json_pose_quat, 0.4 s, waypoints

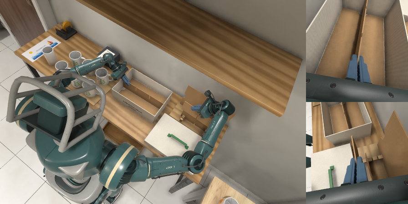R 549 -352 214, 7 62 -78, 99 -11 1, 2. L 555 94 84, -2 -73 -68, -100 4 -1, 2. Base. Camera -72 -333 1149, 48 18 -86, 51 -85 11
{"right": {"position": [0.549, -0.352, 0.214], "rotation": [0.219, -0.703, -0.629, -0.250], "gripper": 0.002}, "left": {"position": [0.555, 0.094, 0.084], "rotation": [0.286, 0.635, -0.660, 0.281], "gripper": 0.002}, "base": [0.000, 0.000, 0.000]}

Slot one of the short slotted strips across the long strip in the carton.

{"right": {"position": [0.553, -0.234, 0.227], "rotation": [0.161, -0.821, -0.465, -0.291], "gripper": 0.000}, "left": {"position": [0.555, 0.094, 0.085], "gripper": 0.000}}
